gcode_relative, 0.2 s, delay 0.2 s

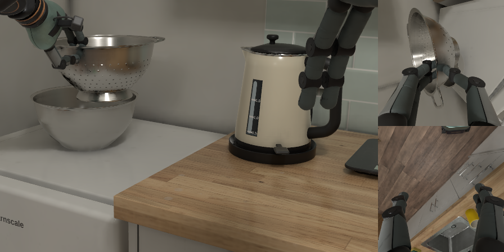R 658 -236 1162, 0 0 -100, 0 100 0, 126, tips 0 -75 146, 12 74 147, -12 74 147. L 481 509 1109, 52 64 -56, -35 -44 -83, 1, tips 0 12 143, 12 -7 147, -12 -6 146. Camera 401 -628 1271, 26 93 -27, 96 -26 2

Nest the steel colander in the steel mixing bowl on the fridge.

T2 G91 G1 X2.4 Y30.8 Z-0.1 A-0.4 B0.0 C5.5 S0.0
T2 M100 (index) 0.0 1.1 -1.2
